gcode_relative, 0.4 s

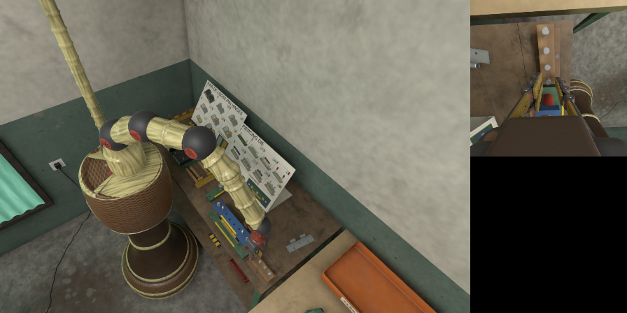R 437 -525 897, 0 0 -100, -98 -21 0, 30. Base. Camera 113 -937 2173, 29 58 -76, 91 -41 3

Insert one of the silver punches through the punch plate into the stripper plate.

G91 G1 X0.0 Y0.0 Z0.0 A0.0 B0.0 C0.0 S0.0
